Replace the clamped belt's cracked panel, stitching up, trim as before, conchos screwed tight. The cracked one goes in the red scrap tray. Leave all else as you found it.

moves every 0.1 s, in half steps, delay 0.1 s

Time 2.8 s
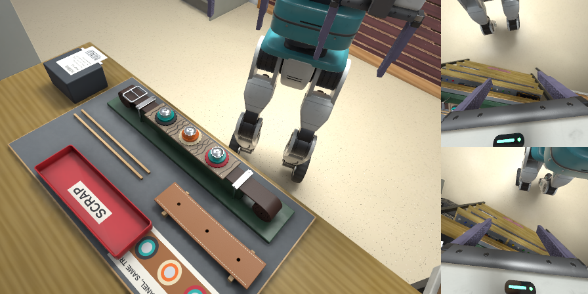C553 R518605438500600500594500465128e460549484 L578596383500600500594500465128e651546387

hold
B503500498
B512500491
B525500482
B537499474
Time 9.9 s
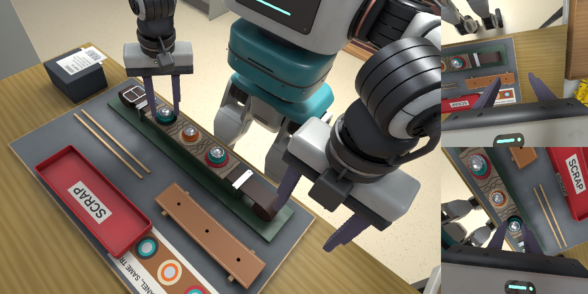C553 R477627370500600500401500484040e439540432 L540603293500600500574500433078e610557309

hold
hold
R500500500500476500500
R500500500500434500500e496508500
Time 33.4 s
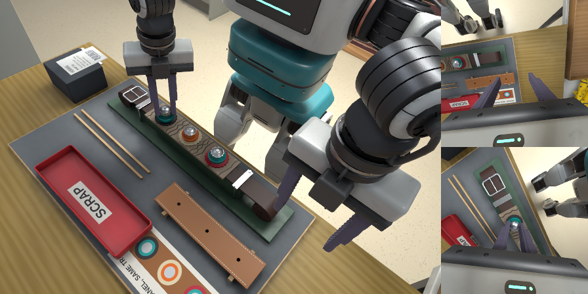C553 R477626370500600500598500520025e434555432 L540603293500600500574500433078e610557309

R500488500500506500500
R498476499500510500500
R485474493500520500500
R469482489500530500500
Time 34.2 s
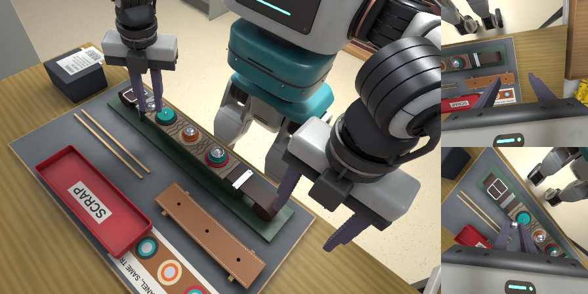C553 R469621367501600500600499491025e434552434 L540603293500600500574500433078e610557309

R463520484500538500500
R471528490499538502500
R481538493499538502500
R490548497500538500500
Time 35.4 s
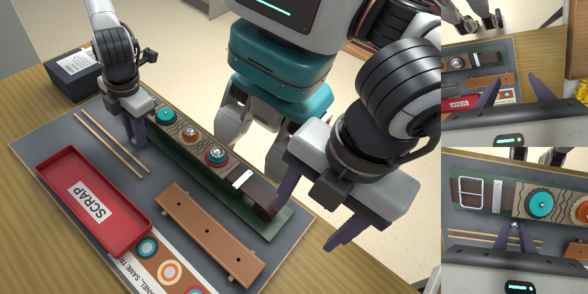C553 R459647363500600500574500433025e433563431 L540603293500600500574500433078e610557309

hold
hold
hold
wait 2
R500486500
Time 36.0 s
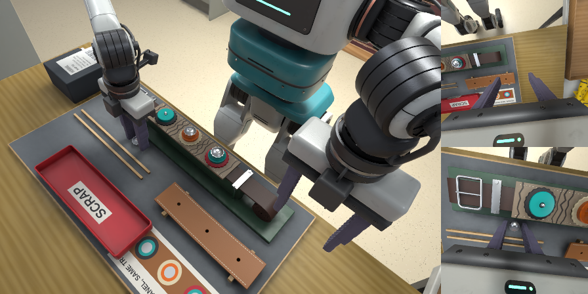C553 R459647363500600500574500433040e433563431 L540603293500600500574500433078e610557309

R500466500
R501438498
R503416499500500500525
R515406507
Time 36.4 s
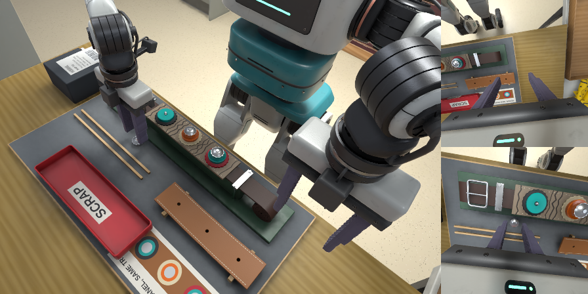C553 R459638363500600500574500433040e433560432 L540603293500600500574500433078e610557309

R533408515
R562438525
R583474533e509472496
R567498529
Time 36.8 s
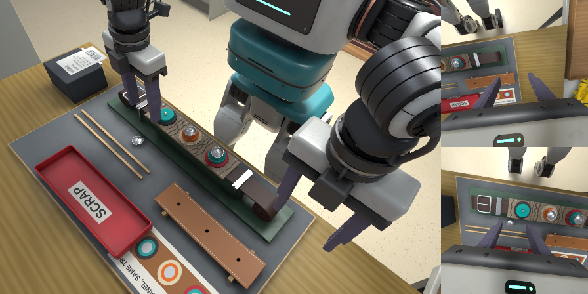C553 R472621368500600500574500433065e435550433 L540603293500600500574500433078e610557309

R537506516
R519506507
R510504503
hold
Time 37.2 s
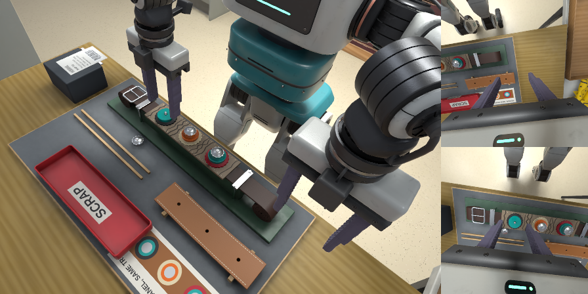C553 R477622370500600500574500433065e435550433 L540603293500600500574500433078e610557309

hold
hold
R498510499
R500520500
R500532500
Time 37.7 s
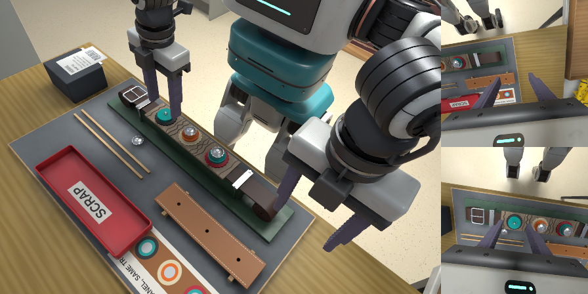C553 R477623370500600500574500433065e435550432 L540603293500600500574500433078e610557309

R500536500
R500530500
R501522498
hold
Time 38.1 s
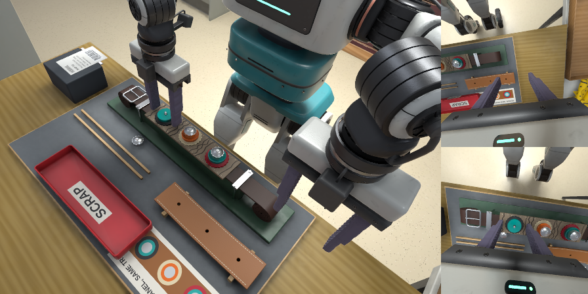C553 R477630370500600500574500433065e435554431 L540603293500600500574500433078e610557309

hold
hold
R497500501500500500471
hold
R500500500
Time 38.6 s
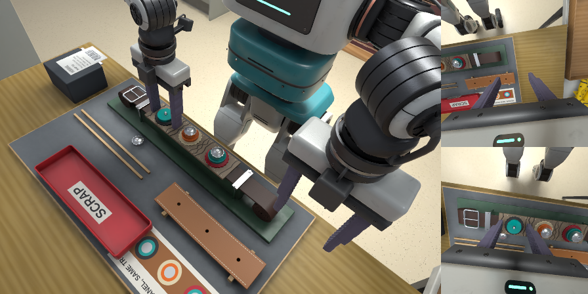C553 R477631370500600500574500433065e434554431 L540603293500600500574500433078e610557309

hold
hold
R500500500
R500492500
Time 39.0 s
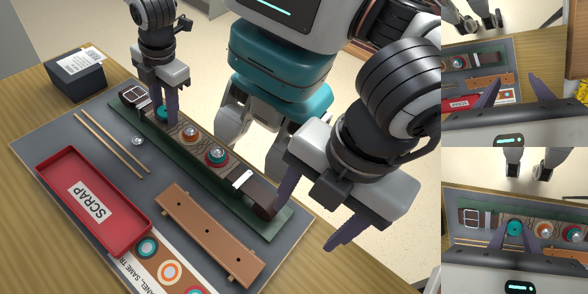C553 R477631370500600500574500433040e434554431 L540603293500600500574500433078e610557309

R498480499
R498472499
R500470500
R502476501
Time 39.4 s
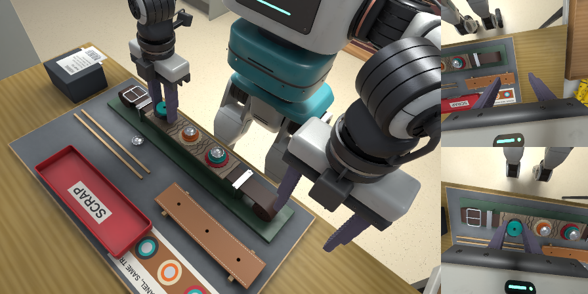C553 R477628370500600500574500433039e435553432 L540603293500600500574500433078e610557309

R500488500
R500496500
hold
hold
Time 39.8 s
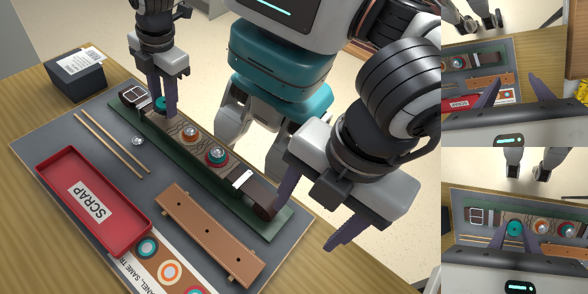C553 R477624370500600500574500433039e435551432 L540603293500600500574500433078e610557309

hold
hold
R491486499
R477474500e497486517
R442480500e489490533
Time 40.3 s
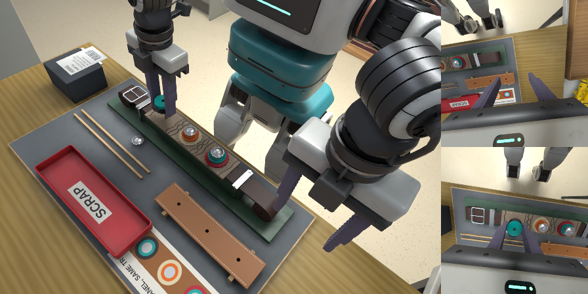C553 R476622370500600500574500433039e435551432 L540603293500600500574500433078e610557309

R407494500
R389500498500500500500
R386502499
R388506500
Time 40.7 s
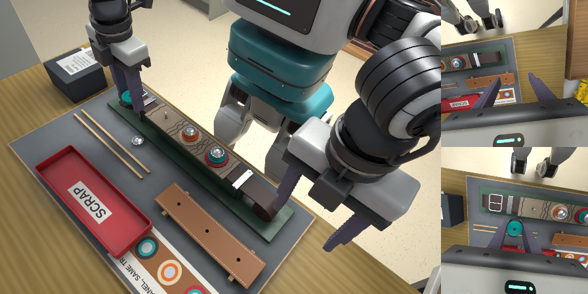C553 R456621370501600500574499433039e432552440 L540603293500600500574500433078e610557309

R393518499
R418550497
R447582499
R475592499e495534497
